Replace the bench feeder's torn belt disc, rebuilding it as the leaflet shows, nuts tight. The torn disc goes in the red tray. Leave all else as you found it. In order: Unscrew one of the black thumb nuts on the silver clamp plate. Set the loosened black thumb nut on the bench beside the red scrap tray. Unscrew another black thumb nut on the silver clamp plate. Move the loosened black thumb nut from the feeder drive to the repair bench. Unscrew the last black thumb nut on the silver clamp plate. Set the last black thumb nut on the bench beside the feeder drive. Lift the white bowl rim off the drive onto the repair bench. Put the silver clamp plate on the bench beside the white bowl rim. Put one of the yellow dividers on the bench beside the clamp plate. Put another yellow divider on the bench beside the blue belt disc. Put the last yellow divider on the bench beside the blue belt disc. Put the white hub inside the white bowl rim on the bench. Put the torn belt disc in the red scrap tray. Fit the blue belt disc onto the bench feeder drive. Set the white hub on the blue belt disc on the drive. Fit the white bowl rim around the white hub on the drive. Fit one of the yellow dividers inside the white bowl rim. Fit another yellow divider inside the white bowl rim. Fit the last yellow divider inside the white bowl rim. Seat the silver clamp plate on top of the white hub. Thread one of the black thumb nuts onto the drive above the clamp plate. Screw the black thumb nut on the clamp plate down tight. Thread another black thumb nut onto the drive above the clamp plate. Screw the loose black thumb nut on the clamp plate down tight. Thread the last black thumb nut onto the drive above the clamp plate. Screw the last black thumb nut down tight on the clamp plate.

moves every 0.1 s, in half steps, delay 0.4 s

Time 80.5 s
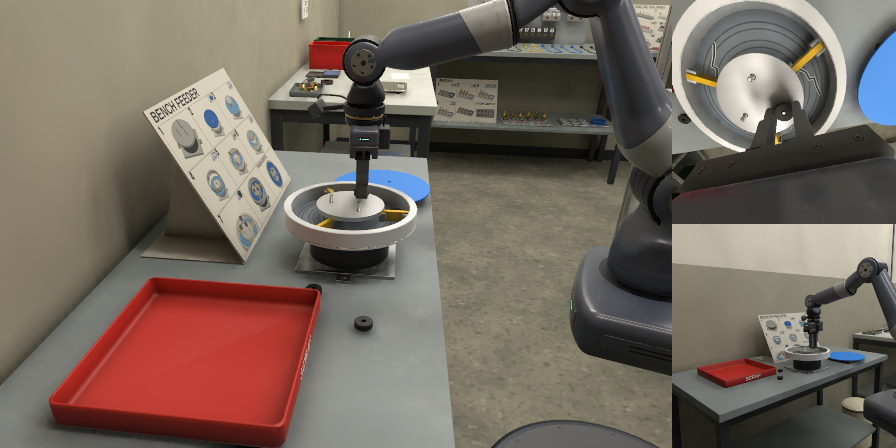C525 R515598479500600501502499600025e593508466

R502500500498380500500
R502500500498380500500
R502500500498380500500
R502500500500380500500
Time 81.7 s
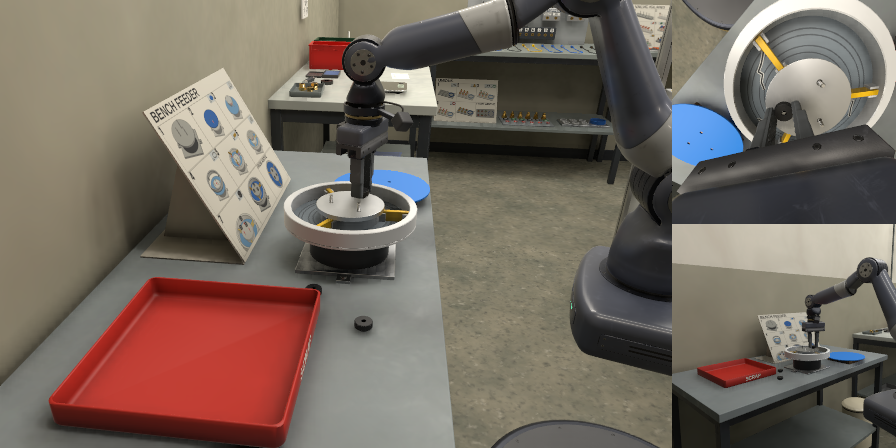C525 R515598479500600500458501409025e593508466

R502500500500600500506
R502500500500620500500
R502498502500620500500
R502498502500620500500
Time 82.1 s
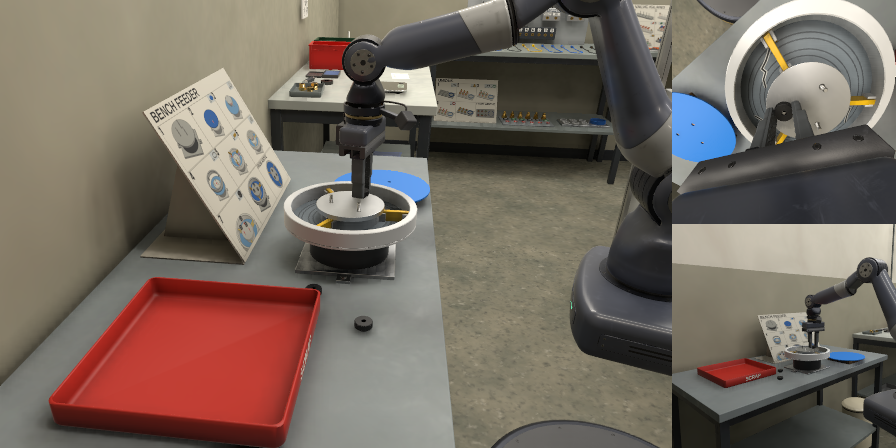C525 R515598479500600500459501409025e593508466

R502498500500620500500
R502498500500620498500
R502498500500622498500
R502500502500620500500
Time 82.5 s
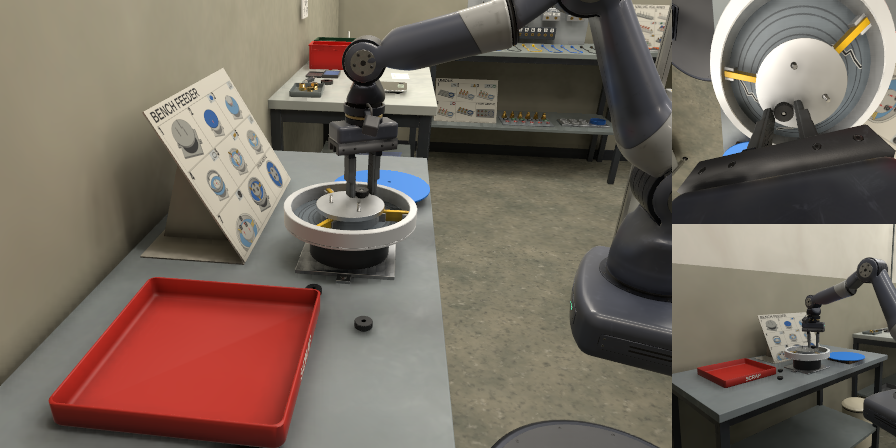C525 R515598479500600500407500463031e593508466

R502500500500620500500
R502498500500620500500
R502498500500618500500
R502498502500620500500
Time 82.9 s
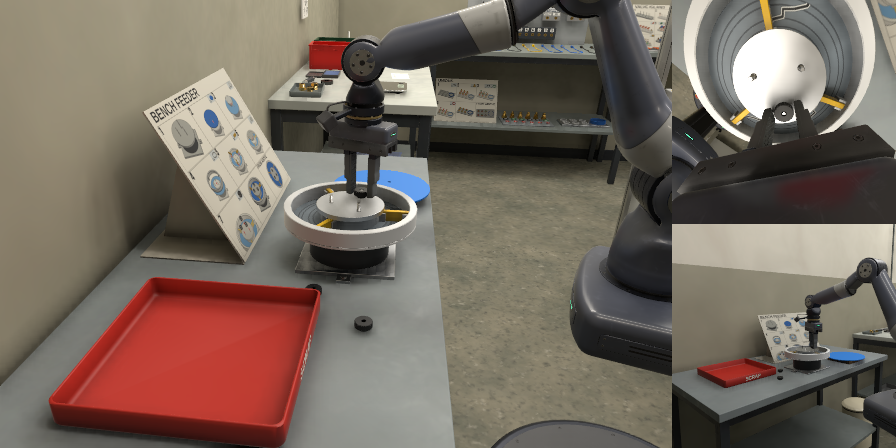C525 R515598479501600500419500559031e593508466

R502498502500620500500
R504498500500620500500
R504498500500618500500
R502498500500620498500
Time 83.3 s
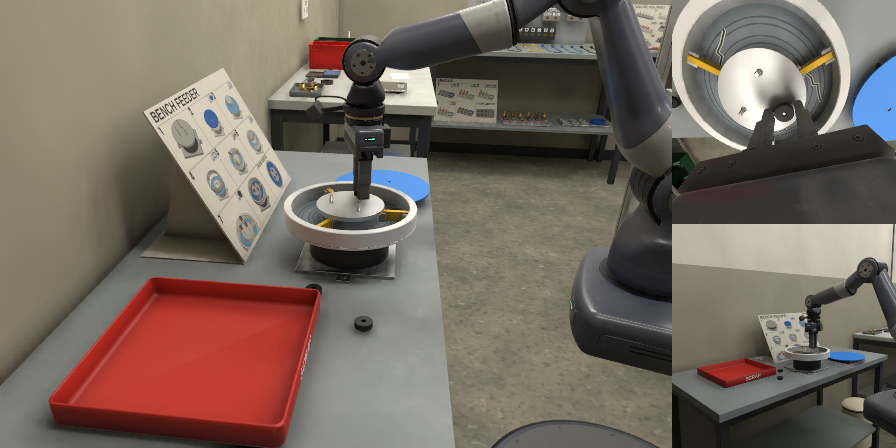C525 R515598479500600500495500600031e593508466

R502500500500622498500
R502500500500620500500
R502498500502620500500
R502498502500620500500
